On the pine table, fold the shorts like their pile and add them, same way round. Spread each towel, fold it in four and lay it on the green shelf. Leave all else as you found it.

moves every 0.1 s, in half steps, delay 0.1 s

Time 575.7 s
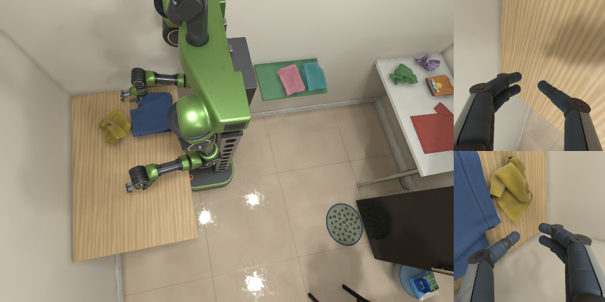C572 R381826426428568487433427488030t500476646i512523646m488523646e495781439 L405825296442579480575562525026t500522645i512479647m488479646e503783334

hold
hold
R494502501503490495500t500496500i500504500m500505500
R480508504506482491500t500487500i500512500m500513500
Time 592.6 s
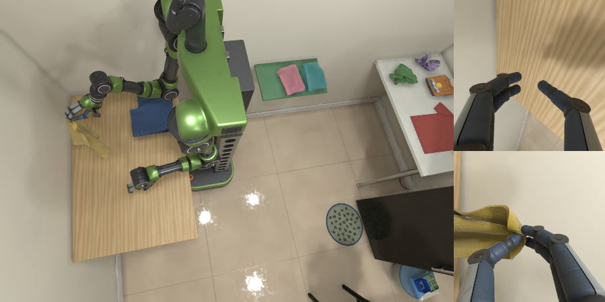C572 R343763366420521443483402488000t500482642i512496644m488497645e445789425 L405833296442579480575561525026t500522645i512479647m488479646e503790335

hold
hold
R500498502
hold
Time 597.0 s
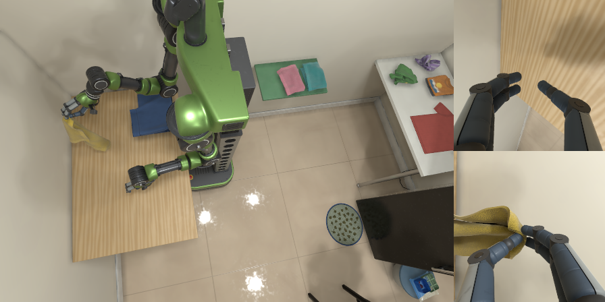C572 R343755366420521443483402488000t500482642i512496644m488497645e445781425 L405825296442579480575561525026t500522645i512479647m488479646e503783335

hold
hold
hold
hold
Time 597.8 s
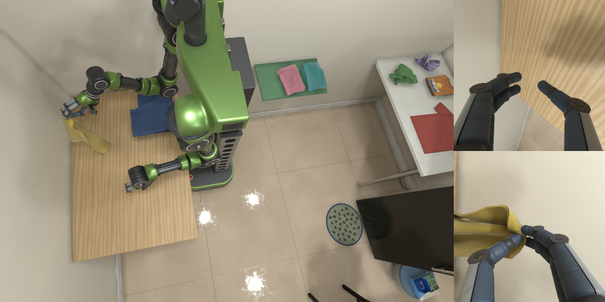C572 R343755366420521443483402488000t500482642i512496644m488497645e445781425 L405825296442579480575561525026t500522645i512479647m488479646e503783335

B496508500
B491518500
B484530500
B478541500
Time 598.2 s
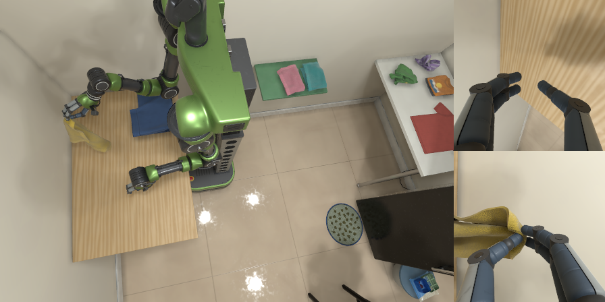C572 R345756364421521443483402489000t500482642i512496644m488497645e447781423 L407825293442579480575561525026t500522645i512479647m488479646e505783332

B474550501
B471555501
B470558501
B469558500
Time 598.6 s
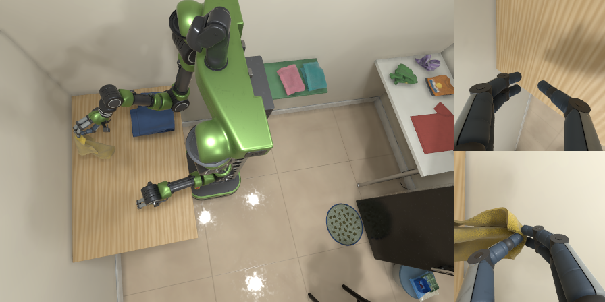C572 R360755346421521443483402488000t500482642i512496644m488497645e461781405 L421825275442579480575561525026t500522645i512479647m488479646e519783315

B471555500
B473550500
B477544500
B482535500
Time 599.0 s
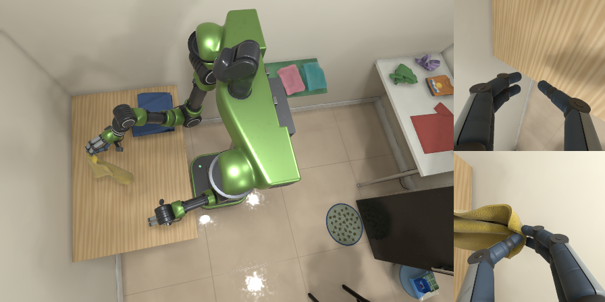C572 R377755322421521443483402488000t500482642i512496644m488497645e477781385 L439826252442579480575561525026t500522645i512479647m488479646e535783294

B488523500
B494511501
hold
hold
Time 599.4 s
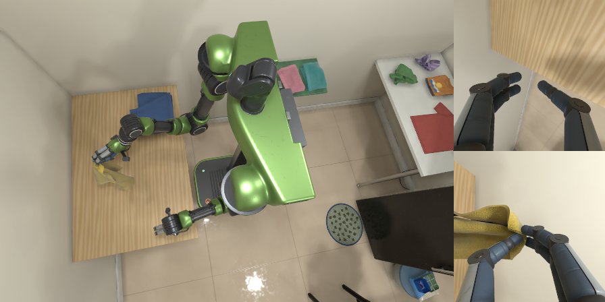C572 R384755314421521443483402488000t500482642i512496644m488497645e484781375 L445826244442579481575562526026t500522645i512479647m488479646e543783284

hold
hold
hold
hold
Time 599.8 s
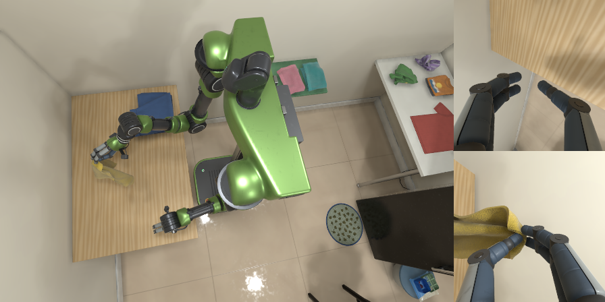C572 R382756316421521443483402488000t500482642i512496644m488497645e484781375 L444825246442579480575561525026t500522645i512479647m488479646e543783284

hold
hold
hold
hold
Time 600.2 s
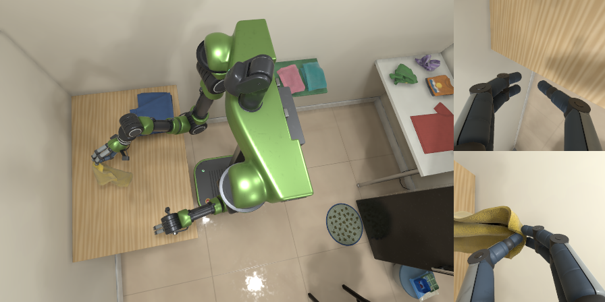C572 R383755315421521443483402488000t500482642i512496644m488497645e484781375 L445825245442579480575561525026t500522645i512479647m488479646e543783284

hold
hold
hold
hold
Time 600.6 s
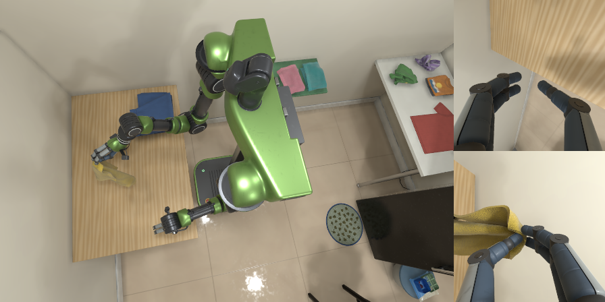C572 R383756316421521443483402488000t500482642i512496644m488497645e484781375 L444825245442579480575561525026t500522645i512479647m488479646e543783284

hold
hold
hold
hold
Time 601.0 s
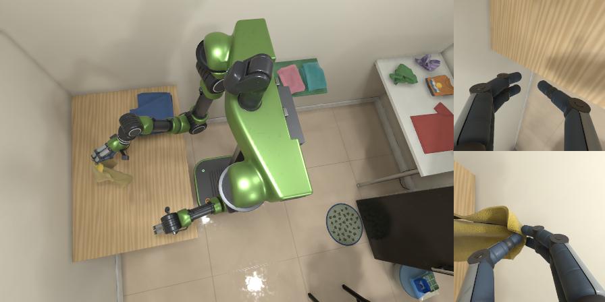C572 R383756315421521443483402488000t500482642i512496644m488497645e484781375 L444825245442579480575561525026t500522645i512479647m488479646e543783284

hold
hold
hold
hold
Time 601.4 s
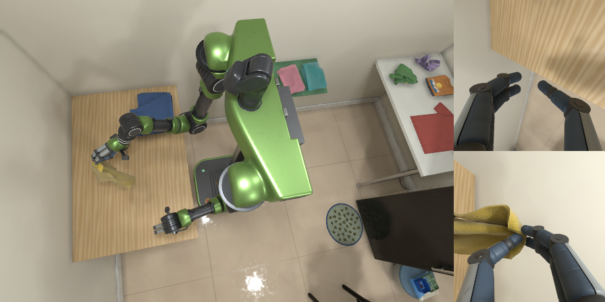C572 R383755315421521443483402488000t500482642i512496644m488497645e484781375 L445825245442579480575561525026t500522645i512479647m488479646e543783284

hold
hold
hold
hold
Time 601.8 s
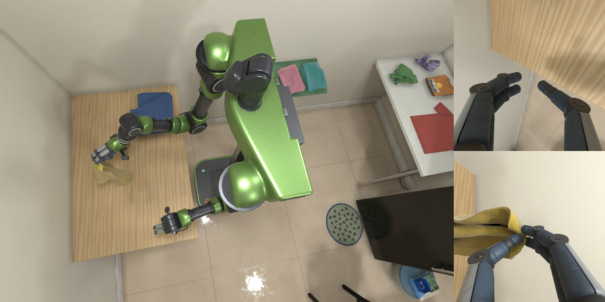C572 R383755315421521443483402488000t500482642i512496644m488497645e484781375 L445825245442579480575561525026t500522645i512479647m488479646e543783284

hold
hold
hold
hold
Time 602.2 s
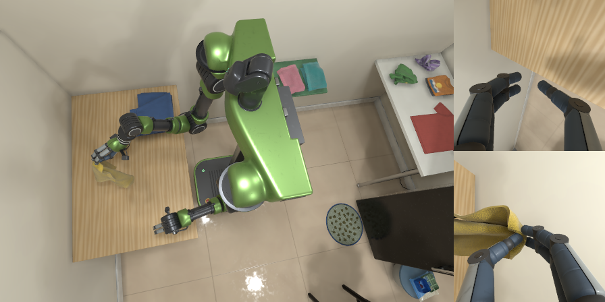C572 R383755315421521443483402488000t500482642i512496644m488497645e484781375 L445825245442579480575561525026t500522645i512479647m488479646e543783284

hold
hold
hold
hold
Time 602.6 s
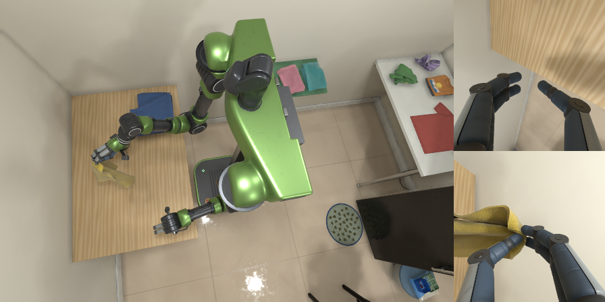C572 R383755315421521443483402488000t500482642i512496644m488497645e484781375 L445825245442579480575561525026t500522645i512479647m488479646e543783284

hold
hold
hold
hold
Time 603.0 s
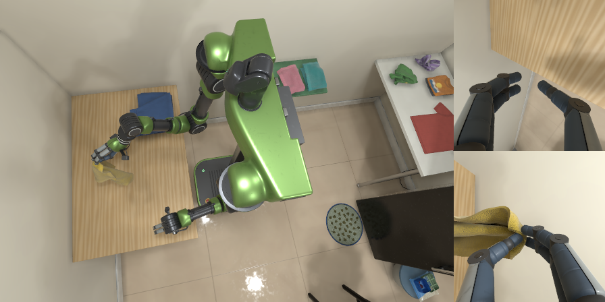C572 R383755315421521443483402488000t500482642i512496644m488497645e484781375 L445825245442579480575561525026t500522645i512479647m488479646e543783284

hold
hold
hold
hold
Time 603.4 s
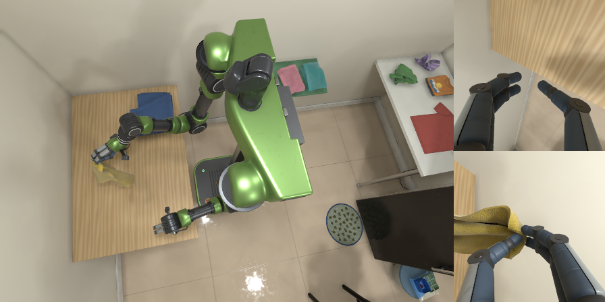C572 R383755315421521443483402488000t500482642i512496644m488497645e484781375 L445825245442579480575561525026t500522645i512479647m488479646e543783284

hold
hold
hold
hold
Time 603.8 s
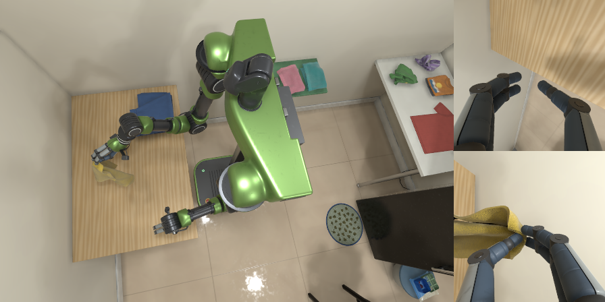C572 R383755315421521443483402488000t500482642i512496644m488497645e484781375 L445825245442579480575561525026t500522645i512479647m488479646e543783284

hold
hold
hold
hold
